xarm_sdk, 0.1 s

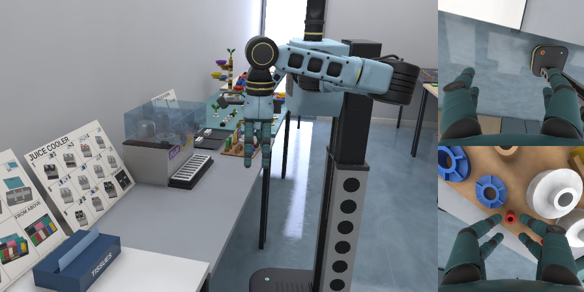R 196 -565 31, 0 -1 -100, 48 -88 0, 27, tips 19 -22 131, 19 21 131, -19 21 131, -19 -21 131. L 235 527 378, 0 0 -100, 0 -100 0, 112, tips 19 66 131, 19 -66 131, -19 -66 131, -19 66 131. Base. Camera 259 1355 677, 7 -94 -33, -100 -8 2
right.set_servo_cartesian([195.7, -565.4, 30.8, 179.8, 0.3, 28.4])
right.set_gripper_position(206)
right.move_thumb(18.8, -21.9, 131.4)
right.move_index(18.6, 21.4, 131.2)
right.move_middle(-18.6, 21.1, 131.2)
right.move_ring(-18.6, -21.1, 131.1)
left.set_servo_cartesian([235.0, 526.9, 378.1, 180.0, 0.1, 0.0])
left.set_gripper_position(850)
left.move_thumb(18.6, 66.1, 131.0)
left.move_index(18.6, -66.1, 131.0)
left.move_middle(-18.6, -66.1, 131.0)
left.move_ring(-18.6, 66.1, 131.0)
base.move(0.0, 0.0, 0.0)

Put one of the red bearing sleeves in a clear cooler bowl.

right.set_servo_cartesian([196.2, -565.1, 30.5, 179.7, 0.3, 28.5])
right.set_gripper_position(128)
right.move_thumb(18.9, -15.9, 131.4)
right.move_index(18.6, 16.4, 131.2)
right.move_middle(-18.6, 16.1, 131.2)
right.move_ring(-18.6, -16.1, 131.1)
left.set_servo_cartesian([235.1, 526.9, 378.1, 179.9, 0.1, 0.0])
base.move(0.0, 0.1, 0.0)
